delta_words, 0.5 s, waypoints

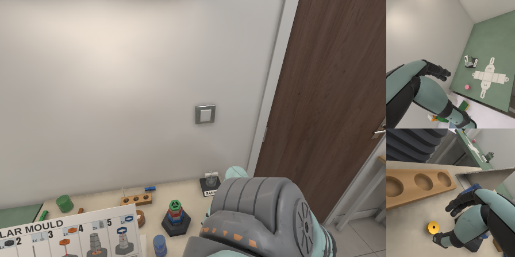R 81 700 402, 0 100 -1, -83 0 -55, 43, tips 13 12 104, 20 67 105, 5 67 105. L -472 190 -399, 0 100 0, 92 0 -39, 81, tips 13 10 103, 18 -89 104, 3 -90 105. Base. Head -67 33. Camera 787, 0 55 83, 100 0 0

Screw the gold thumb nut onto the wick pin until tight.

R left 23 down 35 ccw 1t500500500i500500500m500500500 L right 0 tipaway 0 B500500500 E500500
